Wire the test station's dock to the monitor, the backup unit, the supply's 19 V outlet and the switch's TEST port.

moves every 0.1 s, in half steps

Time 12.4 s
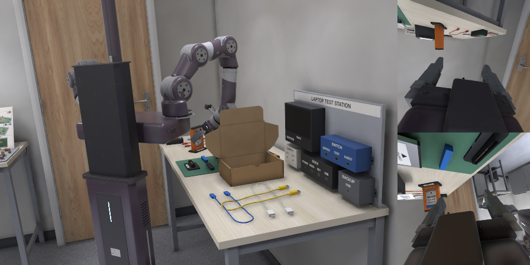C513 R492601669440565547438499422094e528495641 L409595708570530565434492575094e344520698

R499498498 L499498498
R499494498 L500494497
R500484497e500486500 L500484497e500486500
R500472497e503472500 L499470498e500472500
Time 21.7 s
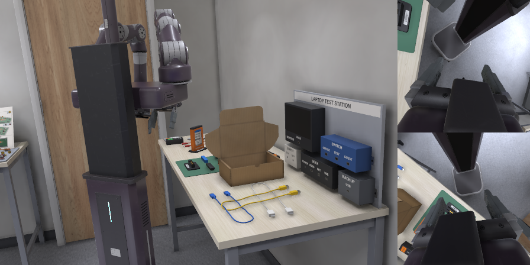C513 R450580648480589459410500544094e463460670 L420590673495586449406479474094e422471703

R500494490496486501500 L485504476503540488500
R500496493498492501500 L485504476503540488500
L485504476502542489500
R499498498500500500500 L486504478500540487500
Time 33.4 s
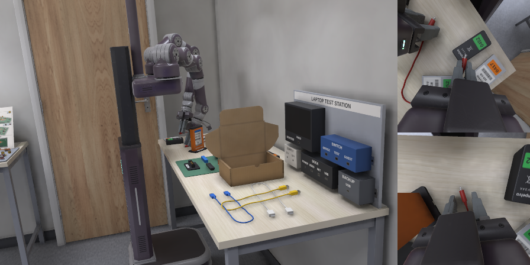C513 R473631751459588477451500587038e490514747 L464620786475588460415500553010e486500816

hold
hold
R500506497499500498462
hold
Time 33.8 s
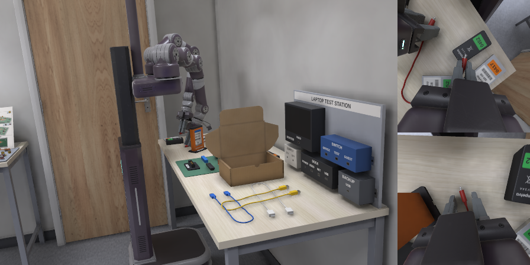C513 R473631752459588477451500587025e490514747 L464620786475588460416500553010e486500816

R498504494
hold
hold
hold
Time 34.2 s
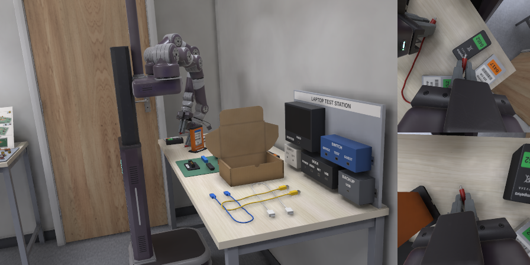C513 R473631752459588477451500587010e490514747 L464620786475588460415500553010e486500816

hold
R497498492500502500500 L499496498500498500500
R497480492500504500500 L502478496500494500500
R498458497500506500500 L504458492500490500500
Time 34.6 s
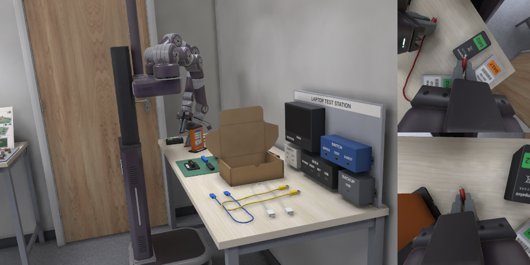C513 R473631751459588477452500588011e491512747 L464619786475588460415500552010e486498816

R500438500500510500500 L507438490500486500500
R497424500500512500500 L510426487500482500500
R497408500498514501500 L520412483498472501500
R499398498498518501500 L530408477496460501500
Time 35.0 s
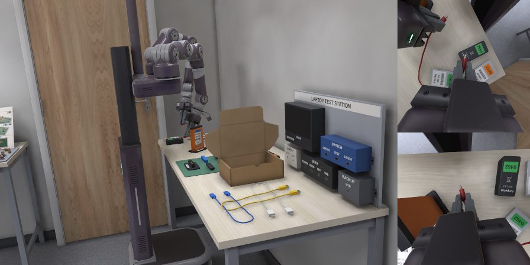C513 R473614752457588482460500592011e492496747 L467603784482588457408500539010e483483814

R505396494498528501500 L538422471494452502500
R512398489498536501500 L544438469491446502500
R520416483498544501500 L550456470490446500500
R526436478498552501500 L553468470490446500500
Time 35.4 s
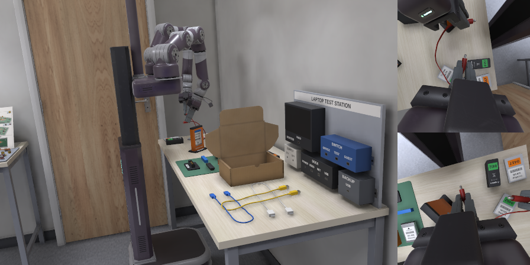C513 R476594750454588493485500599010e496475741 L476589779498586449400500503010e479470810

R529454476498554501500 L553474470492444499500
R531464474500554500500 L552474473492444499500
R531470472500554500500 L551474474490444497500
R534472472500554500500 L551474474492444496500
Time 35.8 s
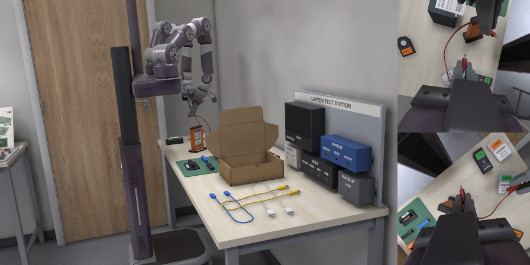C513 R482586746454588510520500598010e504466731 L487584774517583447405499469010e477467805

R534470472499554498500 L554474475494444495500
R534470472499554498500 L554474475494444495500
R535472474500554500500 L553476477492446493500
R537472472500554500500 L550476480494446492500
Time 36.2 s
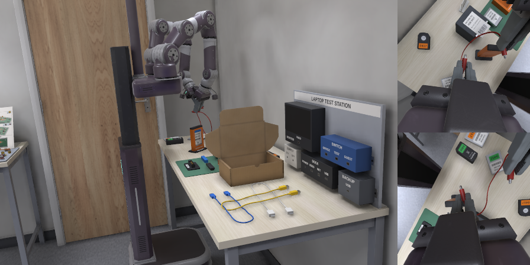C513 R491579739463588529562500579010e510459719 L499578768543579456428500430010e476464796

R537470472500552500500 L550474483497444492500
R537470472500552500500 L550474483497444492500
R536472471500554500500 L548474481497446492500
R537472469499554498500 L548472484500446493500
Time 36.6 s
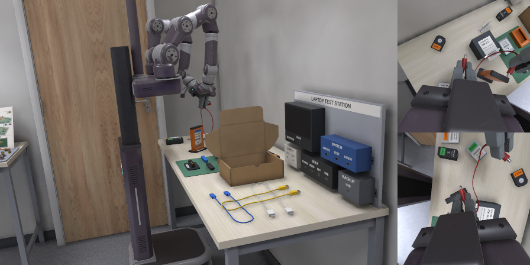C513 R499573734477588541587500549010e512453708 L511573765561575474462500408010e477461781

R538470471497554500500 L547464482502446496500
R538470471498554501500 L545454476503446500500
R540470470500554500500 L539442468503450510500
R539472468499554498500 L531434462502456516500
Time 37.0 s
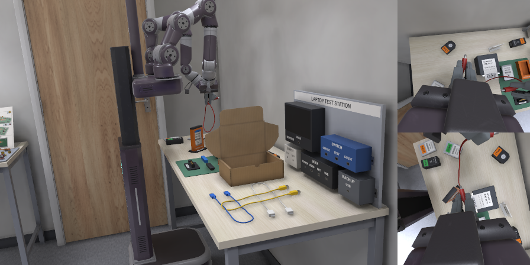C513 R508567727495588547599500510010e510447699 L521563759565576500499500400010e474451760

R536472468499554498500e474472465 L521434459500466520500
R537470469499554498500e464472465 L515438461497476520500
R539470468500554500500e462474469 L512448466496482518500e494466489
R539472468500552500500 L510456473496486518500
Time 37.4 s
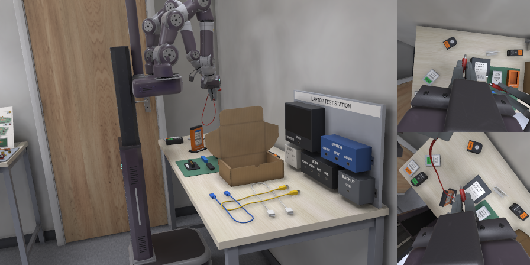C513 R517561720514588545595500470010e504441692 L524551751553584511519500402010e469438753

R538472467497554500500 L508464477495488514500
R539470465497554500500e450476480 L506474485497490510500
R538470464500554500500 L502486493
R536470465499554498500
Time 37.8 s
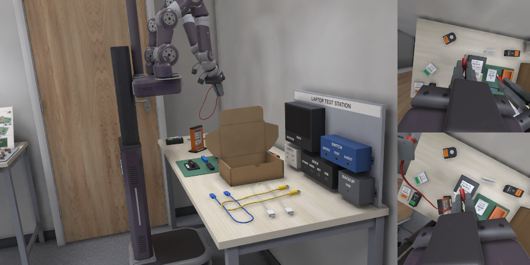C513 R525555713530588536576501435010e495436687 L526545747545588512525500403010e471432752

R533472468497552500500
R532472469497548500500
R531476472499542498500
R526478475499538498500
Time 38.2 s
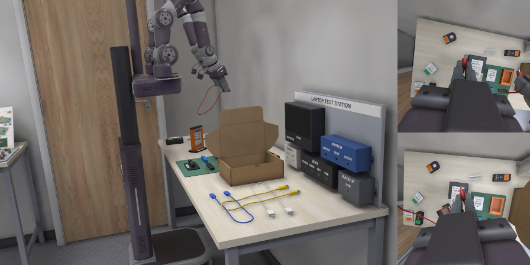C513 R532549706541588523549500413010e489432685 L526545747546588512525500403010e470432752

R522480479500532500500
R516484481500526500500
R514488485499522498500
R510490490497516500500
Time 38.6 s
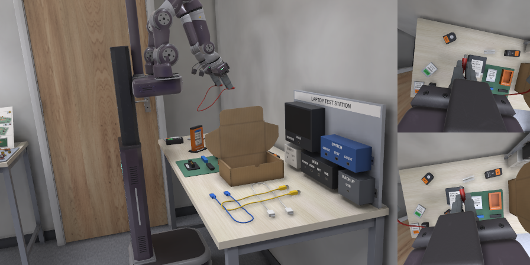C513 R537546702545588514529501404010e486431684 L526545747546588512525500403010e470432752

R505494494498510501500
hold
hold
hold
hold
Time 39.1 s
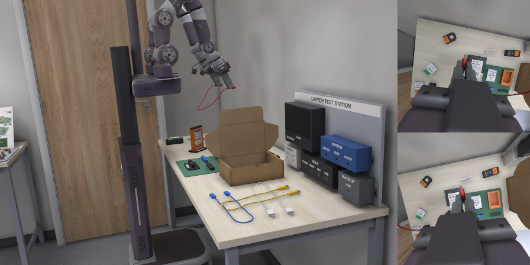C513 R538545701545589512525500403010e486430684 L526545747546588512525500403010e470432752

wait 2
L500498503
hold
L497500502
hold
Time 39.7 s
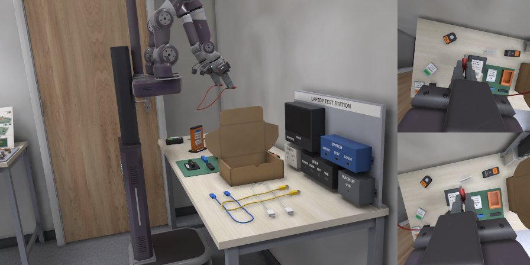C513 R538545701545589512525500403010e486430684 L526545747546588512525500403010e470432752

hold
B499500500
B493498500
B483495500
